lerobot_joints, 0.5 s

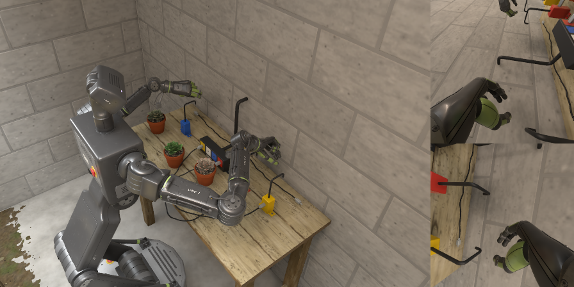R joints 75 58 -70 108 37 -70 -4, 588 -322 255, 43 -62 -66, 78 62 -7, 26, tips 15 26 124, 24 68 125, 7 67 125, -10 41 66, -22 39 59. L joints 24 39 -3 107 65 -50 -60, 588 274 248, 79 2 -61, -34 85 -41, 29, tips 15 -25 125, 24 -68 125, 6 -69 125, -10 -40 66, -21 -39 60. Torso joints 438. Base. Camera -263 -1043 1276, 45 61 -65, 81 -59 1
{"right_j1.pos": 75.4, "right_j2.pos": 57.7, "right_j3.pos": -69.9, "right_j4.pos": 108.1, "right_j5.pos": 37.5, "right_j6.pos": -69.7, "right_j7.pos": -4.1, "right_grip.pos": 27, "right_thumb_x.pos": 15.3, "right_thumb_y.pos": 26.2, "right_thumb_z.pos": 124.4, "right_index_x.pos": 24.0, "right_index_y.pos": 67.9, "right_index_z.pos": 125.2, "right_middle_x.pos": 6.7, "right_middle_y.pos": 67.4, "right_middle_z.pos": 125.0, "right_ring_x.pos": -9.6, "right_ring_y.pos": 40.5, "right_ring_z.pos": 66.1, "right_little_x.pos": -21.7, "right_little_y.pos": 38.9, "right_little_z.pos": 59.3, "left_j1.pos": 24.4, "left_j2.pos": 39.5, "left_j3.pos": -3.1, "left_j4.pos": 106.8, "left_j5.pos": 65.5, "left_j6.pos": -50.1, "left_j7.pos": -60.0, "left_grip.pos": 30, "left_thumb_x.pos": 15.1, "left_thumb_y.pos": -24.9, "left_thumb_z.pos": 124.5, "left_index_x.pos": 24.0, "left_index_y.pos": -68.1, "left_index_z.pos": 125.5, "left_middle_x.pos": 6.4, "left_middle_y.pos": -68.7, "left_middle_z.pos": 125.3, "left_ring_x.pos": -9.7, "left_ring_y.pos": -40.2, "left_ring_z.pos": 65.9, "left_little_x.pos": -21.1, "left_little_y.pos": -38.7, "left_little_z.pos": 59.7, "t1.pos": 437.5, "forward.pos": 0.0, "left.pos": 0.0, "turn_left.pos": 0.0}

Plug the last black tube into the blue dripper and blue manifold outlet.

{"right_j1.pos": 68.8, "right_j2.pos": 52.3, "right_j3.pos": -63.9, "right_j4.pos": 96.4, "right_j5.pos": 35.6, "right_j6.pos": -59.1, "right_j7.pos": 15.7, "right_grip.pos": 27, "right_thumb_x.pos": 15.4, "right_thumb_y.pos": 26.2, "right_thumb_z.pos": 124.0, "right_index_x.pos": 24.1, "right_index_y.pos": 67.8, "right_index_z.pos": 125.1, "right_middle_x.pos": 6.6, "right_middle_y.pos": 67.2, "right_middle_z.pos": 124.9, "right_ring_x.pos": -9.5, "right_ring_y.pos": 40.4, "right_ring_z.pos": 65.5, "right_little_x.pos": -21.5, "right_little_y.pos": 38.9, "right_little_z.pos": 59.3, "left_j1.pos": 34.0, "left_j2.pos": 38.5, "left_j3.pos": -1.4, "left_j4.pos": 87.0, "left_j5.pos": 55.7, "left_j6.pos": -54.9, "left_j7.pos": -46.9, "left_grip.pos": 30, "left_thumb_x.pos": 14.9, "left_thumb_y.pos": -24.3, "left_thumb_z.pos": 124.8, "left_index_x.pos": 24.0, "left_index_y.pos": -68.1, "left_index_z.pos": 125.5, "left_middle_x.pos": 6.2, "left_middle_y.pos": -69.1, "left_middle_z.pos": 125.7, "left_ring_x.pos": -9.8, "left_ring_y.pos": -40.2, "left_ring_z.pos": 65.9, "left_little_x.pos": -20.8, "left_little_y.pos": -38.6, "left_little_z.pos": 59.8, "t1.pos": 437.9, "forward.pos": -0.1, "left.pos": 0.0, "turn_left.pos": 0.0}
